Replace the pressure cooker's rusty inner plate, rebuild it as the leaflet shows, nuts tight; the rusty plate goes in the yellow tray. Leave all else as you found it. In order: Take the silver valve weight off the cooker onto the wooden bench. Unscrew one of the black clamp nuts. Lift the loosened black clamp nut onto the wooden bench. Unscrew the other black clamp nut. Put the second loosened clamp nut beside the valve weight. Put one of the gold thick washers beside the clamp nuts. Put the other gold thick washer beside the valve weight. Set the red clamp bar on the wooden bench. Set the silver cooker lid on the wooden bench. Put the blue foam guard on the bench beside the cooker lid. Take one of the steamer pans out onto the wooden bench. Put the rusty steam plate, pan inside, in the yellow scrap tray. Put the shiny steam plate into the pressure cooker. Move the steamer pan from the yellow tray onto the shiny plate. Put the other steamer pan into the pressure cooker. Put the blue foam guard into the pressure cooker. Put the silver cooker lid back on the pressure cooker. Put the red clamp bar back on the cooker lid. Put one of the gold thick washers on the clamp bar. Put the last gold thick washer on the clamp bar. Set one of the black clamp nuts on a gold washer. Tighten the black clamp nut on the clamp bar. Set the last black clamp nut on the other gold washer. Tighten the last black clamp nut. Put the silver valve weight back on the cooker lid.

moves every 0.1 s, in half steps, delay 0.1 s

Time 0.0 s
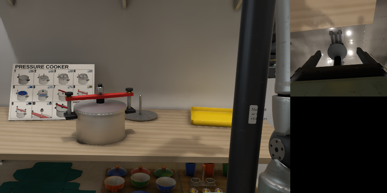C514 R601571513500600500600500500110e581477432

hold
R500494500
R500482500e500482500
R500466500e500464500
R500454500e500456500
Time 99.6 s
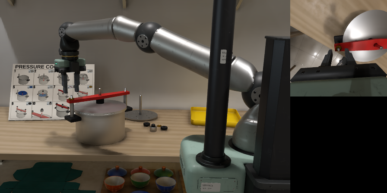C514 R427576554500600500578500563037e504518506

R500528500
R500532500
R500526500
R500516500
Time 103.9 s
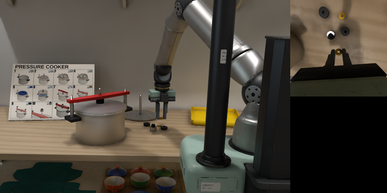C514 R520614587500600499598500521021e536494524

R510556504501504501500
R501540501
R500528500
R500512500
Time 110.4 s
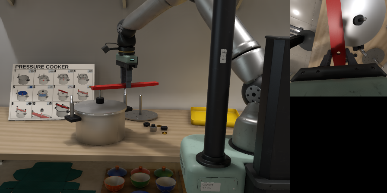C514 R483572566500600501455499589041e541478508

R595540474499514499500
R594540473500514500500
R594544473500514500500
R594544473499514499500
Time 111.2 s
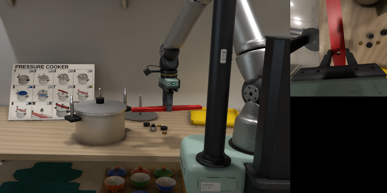C514 R525593555499600500476500597041e557468502

R590550474499514499500
R590550474499514499500
R591552476500514500500
R590552474501514499500
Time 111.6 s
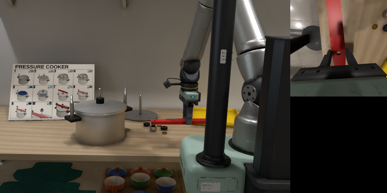C514 R545605549499600500487500599041e561468505

R590554474501514499500
R587556474500516500500
R584556477499516499500
R577552479499516499500
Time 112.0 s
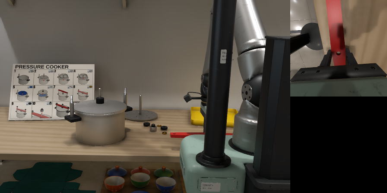C514 R565617544500600500499500600041e568472514

R555542485500514500500
R532532489500512500500
R513526495
R504522498
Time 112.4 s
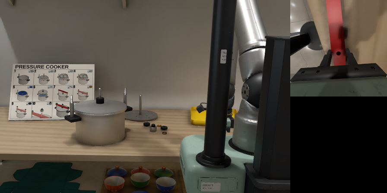C514 R575627541500600500508500600041e576478525

R500512500
hold
hold
hold
R500502500500500500517
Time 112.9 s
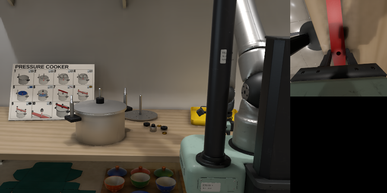C514 R575629541500600500508500600041e576481528

hold
hold
R500500500
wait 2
R500480500500502500500
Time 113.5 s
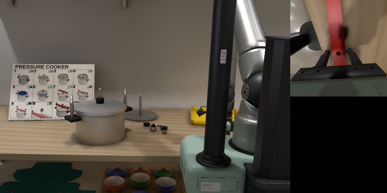C514 R575629541500600500508500600058e576481528

R494460503500504500492
R473448508500508500500
R449446513500514500500
R431444518500518500500
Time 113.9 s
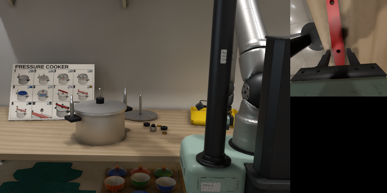C514 R573622542500600500512500599050e574475521

R420444521500518500500
R413448526500516500500
R410450526500514500500e450488454
R412452524500514500500
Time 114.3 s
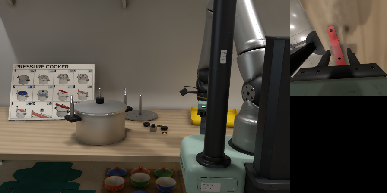C514 R556610546500600500525500597050e563469508

R410452523500516500500
R410452526500516500500
R410454526499514501500
R410456526499514501500
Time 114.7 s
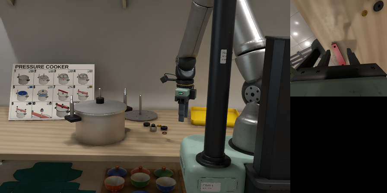C514 R536599552500600500536500593050e555468500

R409458527500514500500
R407458526500514500500
R406458524500514500500
R407458526501514501500e459518497
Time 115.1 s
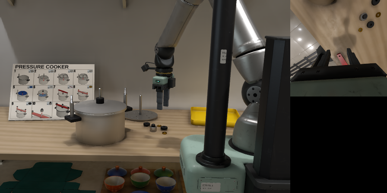C514 R516589557500600500546500589050e548470498

R407462526500514500500
R406462527500514500500
R405464526501514501500
R405464526501516501500
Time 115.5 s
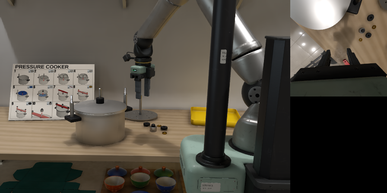C514 R495580563501600500556500583050e539475499

R405466526499516501500
R405470529499516501500
R403474527500516500500
R402480526501518501500
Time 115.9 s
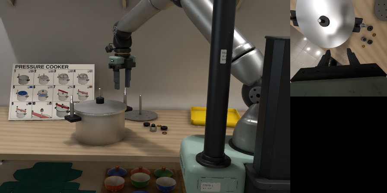C514 R474572569500600499565500576050e528484503

R407490526501520501500
R431508521500518500500
R458522513500514500500
R482516505
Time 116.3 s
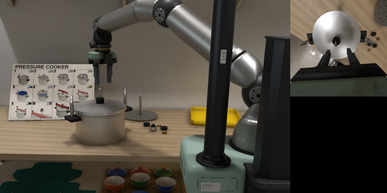C514 R455571574501600500575500566050e517500510

hold
hold
R499500501
hold
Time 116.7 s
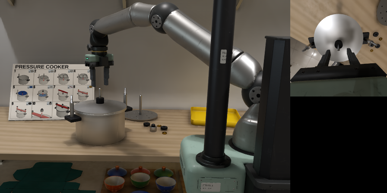C514 R453573575500600500577500563050e516503511

R500500500
R501502499
R500516500
R499532501
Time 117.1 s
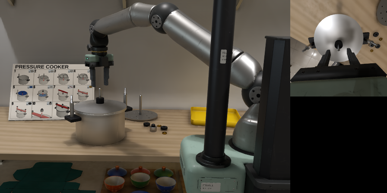C514 R453573575500600500577500563050e516503511

R500540503
R501540501e490510496
R500542500
R499542499
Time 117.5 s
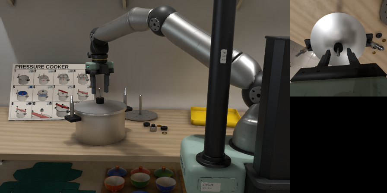C514 R453582575500600500577500564050e514505511

R500538500
R500532500
R500522500
R501510501
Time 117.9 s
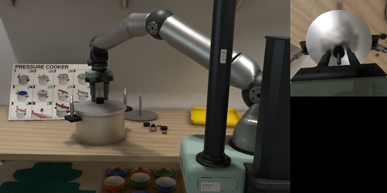C514 R452590575500600500577500563050e513508511

hold
R500500500500500500460
R500500500500500500460
R500500500501500501460
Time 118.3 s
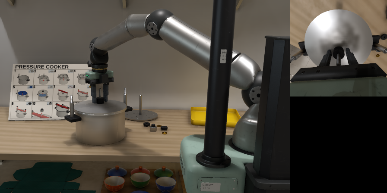C514 R453590575500600500577500563033e513508512

R500500500501500501490
R500500500500500500490
R500500500500500500490
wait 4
R500482500
R500462500
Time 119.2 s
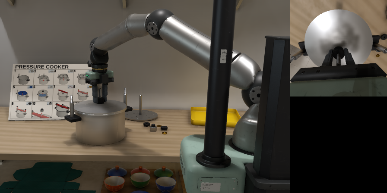C514 R453590575500600500577500563033e513508512

R500432500
R503410500
R510398501
R524400501
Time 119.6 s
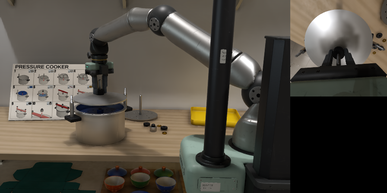C514 R453578575500600500577500563033e515504511

R551414501
R576432500
R596456500
R603476501e554434471
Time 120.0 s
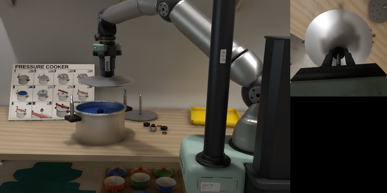C514 R463560575500600500577500564033e523491508

R606494501
R605504499
R605510499
R605516499
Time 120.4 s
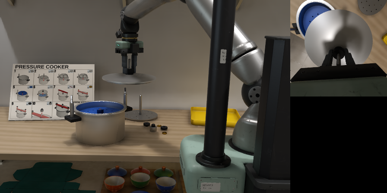C514 R486559575500600500577500564033e535478502

R605520499
R602524499
R602526499
R602530499e531486496
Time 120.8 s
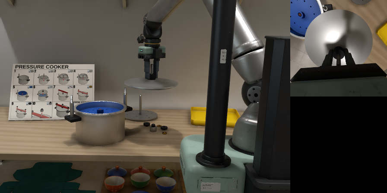C514 R509565575500600500577500564033e546471500

R600532501500500500500
R596532500
R599534500
R599536500
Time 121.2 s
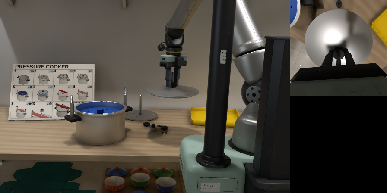C514 R531573575500600500577500564033e553468500

R596538500
R596538500
R596540500
R596540500
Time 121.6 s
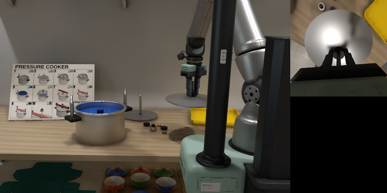C514 R553582576499600500577500564033e560468504

R596542500
R596542500e522516537
R593544500
R593544500
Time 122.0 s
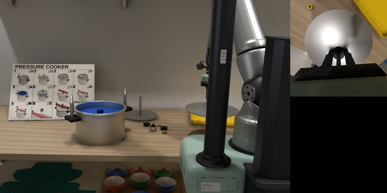C514 R574593576499600500577500564033e566471511

R595546498
R593546500500498500500
R591548500
R591548500
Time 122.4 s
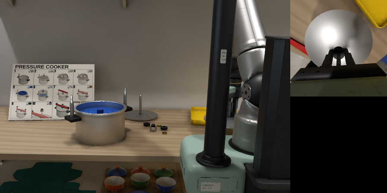C514 R595604576499600500576500564033e575476521

R586548499
R579544500
R555536500
R531528499
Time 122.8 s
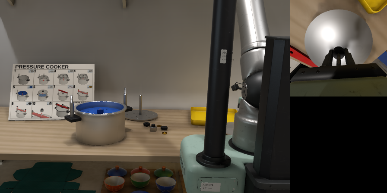C514 R614616576499600500576500565033e587483531

R511522500
R503518500e498516514
R500508500e493510510
Re497502503
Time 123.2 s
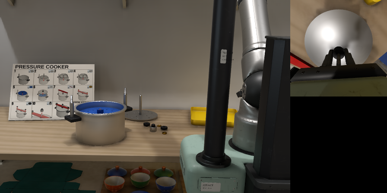C514 R618622576499600500576500564033e591488534

hold
hold
R499502499500500500517
hold
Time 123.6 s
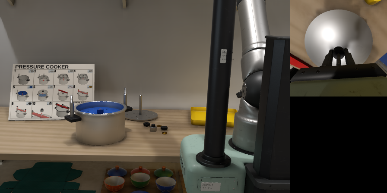C514 R618622576500600500576500565033e590488535

hold
hold
R500500500
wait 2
R500470500
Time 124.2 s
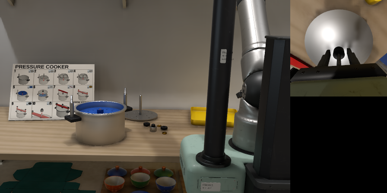C514 R618623576500600500576500565050e590488535

R499440501500500500492
R493424499
R484422499
R458428499
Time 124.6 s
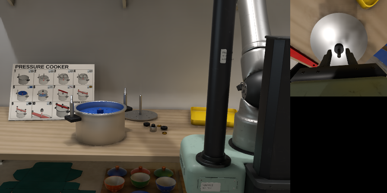C514 R618612576500600501576500565042e588482529

R429438500
R411452502
R404462500
R400470499
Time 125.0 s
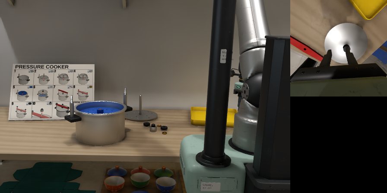C514 R604598576500600501576500564042e579473519

R397476499
R400482499e452494475
R398482501
R395484501
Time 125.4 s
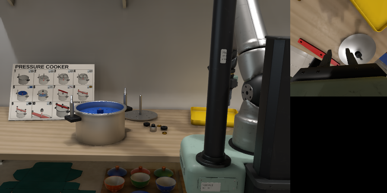C514 R582592576500600500576500565042e569470512

R395488501500502500500
R394490499
R395490498
R397492499
